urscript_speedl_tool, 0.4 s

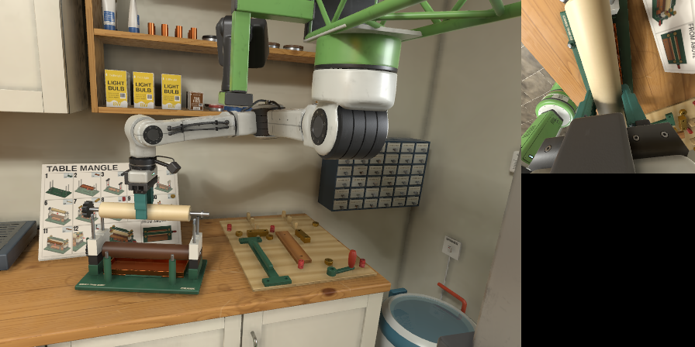R -300 329 848, 1 100 0, -2 0 100, 43. Base. Camera 1423, 1 23 97, 100 -6 0

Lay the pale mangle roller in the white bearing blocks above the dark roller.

speedl(in_tool([0.000, 0.000, 0.109, 0.00, 0.00, 0.00]), a=5)
rq_move(168)
set_base([0.000, 0.000, 0.000])
